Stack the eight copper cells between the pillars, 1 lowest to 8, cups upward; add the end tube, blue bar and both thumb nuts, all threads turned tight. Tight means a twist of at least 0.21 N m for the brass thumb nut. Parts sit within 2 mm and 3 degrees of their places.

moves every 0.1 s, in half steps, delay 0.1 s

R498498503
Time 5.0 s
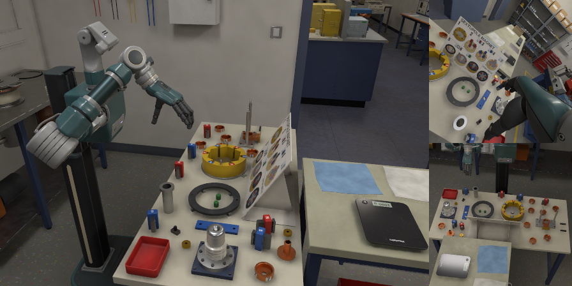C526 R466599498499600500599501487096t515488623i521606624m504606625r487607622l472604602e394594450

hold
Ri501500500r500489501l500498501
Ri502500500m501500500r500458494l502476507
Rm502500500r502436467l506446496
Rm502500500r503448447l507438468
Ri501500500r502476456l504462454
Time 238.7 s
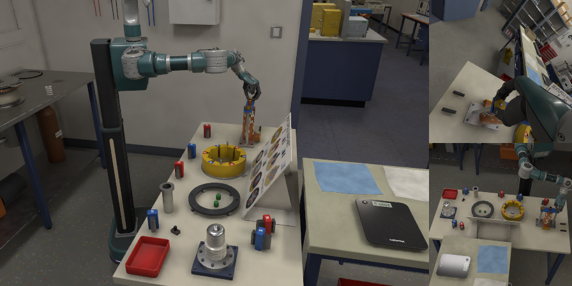C526 R549638669498600496591500460016t513532623i524558624m508568625r490542557l479540552e501576602

R497498493500514500500t507526490i498494498m497483494
R496498492497514501500t508524491i498495498
R496498492497514501500t508523492m498481493r500501499
R497498491500512500500t509521492i498495498
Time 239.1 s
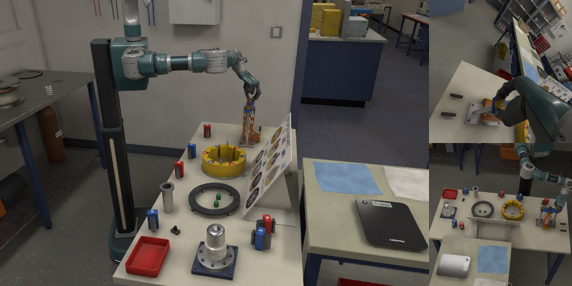C526 R549638669498600497587500450016t512532623i524559624m507569626r490543556l478541551e501577605

R497498498500496500500
hold
hold
hold
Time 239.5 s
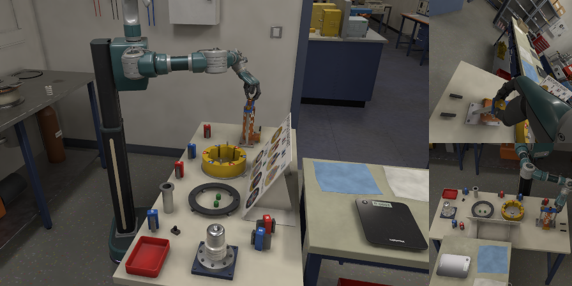C526 R550638669498600497587500450017t513532623i523559624m507569626r490543556l478541551e501577605

hold
Rt505513496i499497499m499489496
R495496497t501502500i500499500m500498500
Rt500499500i500501500m500501500
R495494497t500499500i500502500m500501500
R497484498t500499500i500502500m500502500
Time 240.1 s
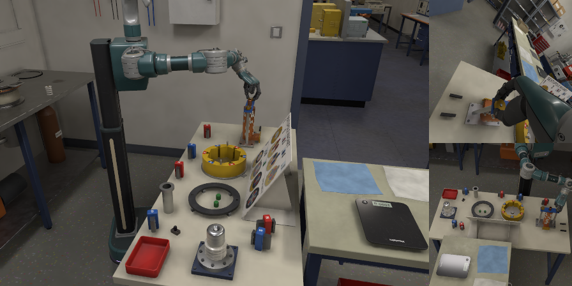C526 R550637669498600497587500450020t513530624i524560624m507570626r490543556l478541551e501577606

R496468499t500498500i500502500m500502500
R490448500500498500500t501491500i500508500m500506499r500498502l500499501
R481434499500496500500t501486500i500515501m500511499r500499504l500499503
R473434496t501482500i500519501m500515499r500498507l501497504e496464488
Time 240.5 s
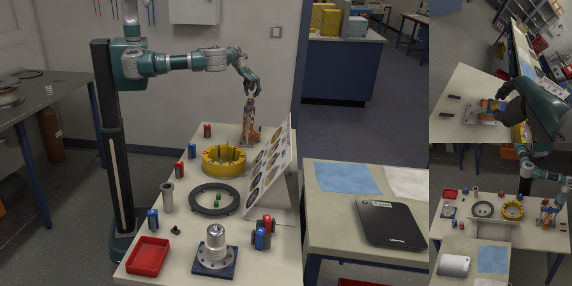C526 R549631669498600497587500450026t513527624i524564624m507573626r490543556l478541551e500574605

R468442497t501485501i500516501m499512500l501499505e495464489
R457452499i500510500m499505500r500500504e496470492
R448462501500502500500t501496500r500500502l500500503e494468491
R457480499m500499500r500500502e493468495
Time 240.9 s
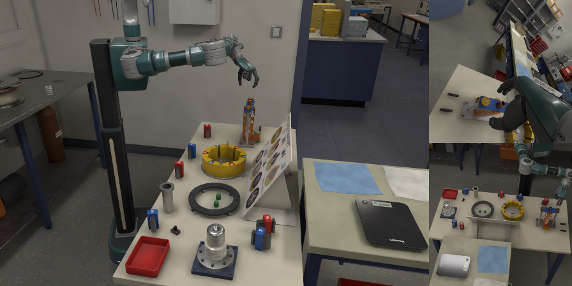C526 R542619668499600497587500451062t514508625i524584625m506587625r490541563l479539556e499566602

R471496500499502502500l500500502e496480499
R484502501499502502500r500500502e499496502
Rr500499501e499496502
Rr500499501l501500501
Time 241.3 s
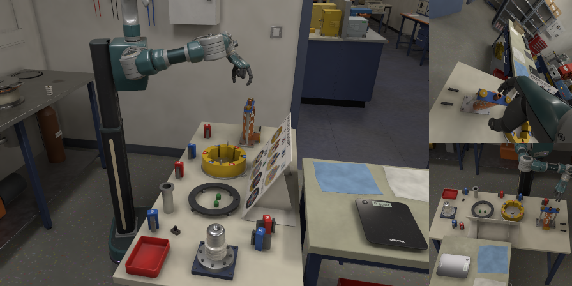C526 R536616668498600497586500450063t515508624i524586625m506586625r490541565l478539559e499562601

hold
R497500501
hold
hold
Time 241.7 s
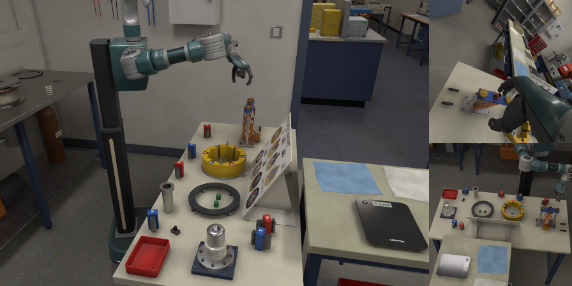C526 R536616668498600497586500450063t515508624i524586625m506586625r490540566l479539560e498561601

hold
hold
hold
hold
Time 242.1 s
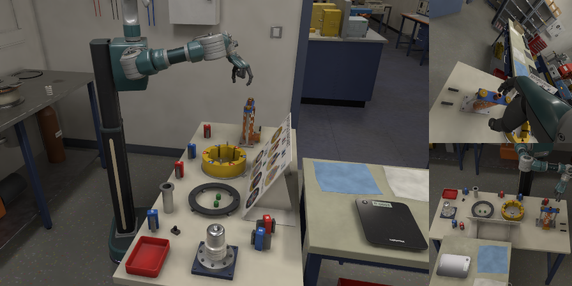C526 R536616668498600497586500450063t515508624i524586625m506586625r490540566l479539560e498561601

hold
hold
hold
hold
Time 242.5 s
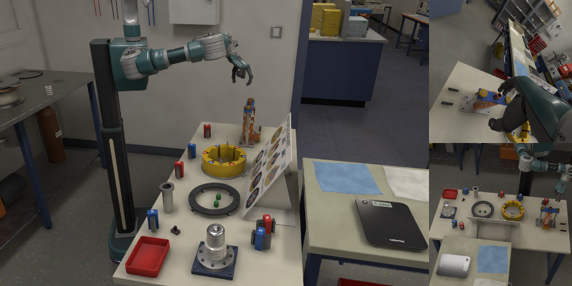C526 R536616668498600497586500450063t515508624i524586625m506586625r490540566l479539560e498561601

done
